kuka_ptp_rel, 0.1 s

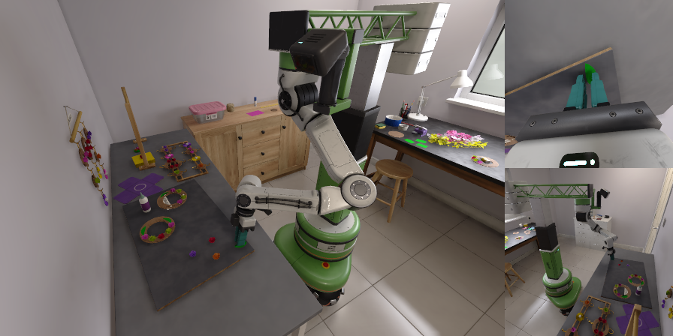R joints -86 59 117 126 -35 -81 -35, 642 51 31, 28 5 -96, 23 97 12, 14. Torso joints 517. Base. Camera 945 530 727, -51 -66 -55, -78 62 -2

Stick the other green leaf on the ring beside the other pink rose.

GRIP(10.0)
